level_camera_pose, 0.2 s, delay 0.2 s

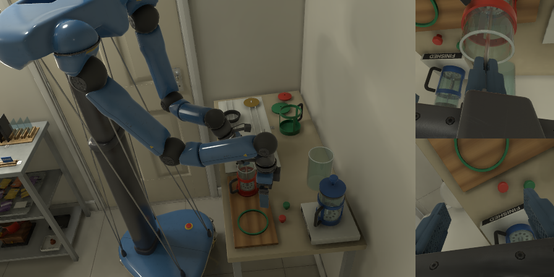R 89 944 826, 0 100 0, 27 0 96, 94. L 32 968 1019, 46 88 -15, 31 0 95, 5. Base. Camera 1136, -8 63 77, 99 12 0
R522736456500600500527500596094 L508742505546588485531500595005 B500500500

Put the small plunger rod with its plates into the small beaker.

L508743505546588485531500595000
